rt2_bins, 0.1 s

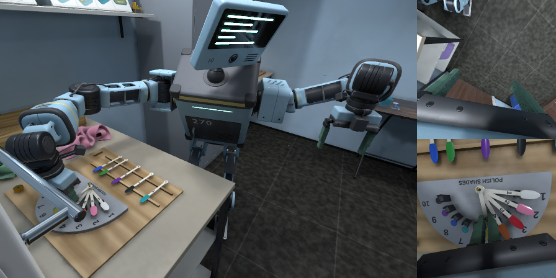R 619 -346 53, -21 5 -98, 23 97 0, 7. L 391 436 231, 0 0 -100, 0 100 0, 110. Base. Camera 1006 107 548, -86 -12 -50, -17 98 7

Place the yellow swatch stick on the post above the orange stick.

0 128 128 127 128 128 128 255 128 128 128 128 128 128 0 128 128 128
